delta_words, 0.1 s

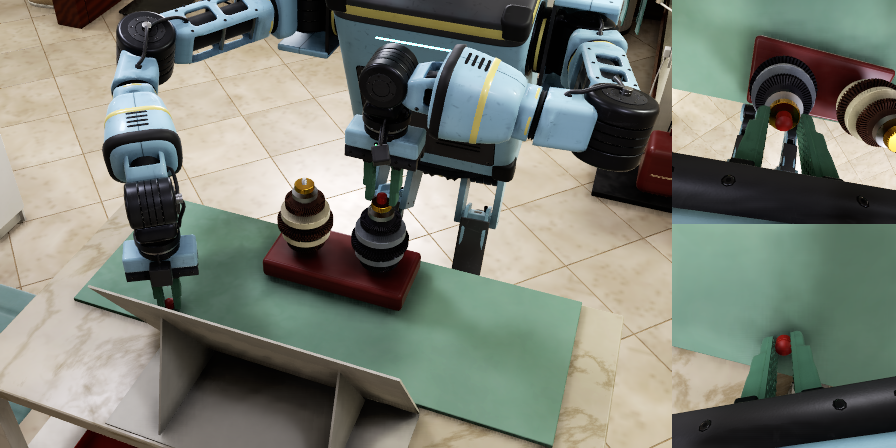R -275 935 906, -1 100 1, 99 1 16, 15. L 71 757 964, -1 100 0, -93 -1 36, 28. Camera 1819, 0 65 76, 100 0 0

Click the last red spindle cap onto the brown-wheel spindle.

R right 8 up 27 away 4 tipaway 0 close 15 L right 3 up 25 near 1
